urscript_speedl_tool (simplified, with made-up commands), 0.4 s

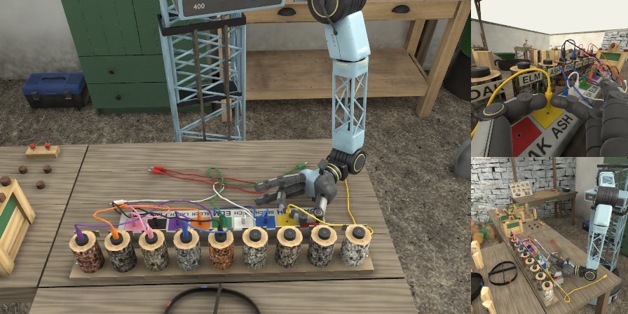R 130 871 701, -71 6 -70, -70 0 71, 4, tips 0 -16 157, 30 101 174, 0 11 160, -30 100 175. Camera 1751, -1 69 73, 100 1 0

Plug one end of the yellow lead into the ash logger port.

speedl(in_tool([-0.020, -0.001, 0.007, 0.00, 0.00, 0.00]), a=5)
rq_move(255)
set_thumb([0.000, 0.000, 0.000])
set_index([0.000, 0.000, 0.000])
set_middle([0.000, 0.000, 0.000])
set_ring([0.000, 0.000, 0.000])
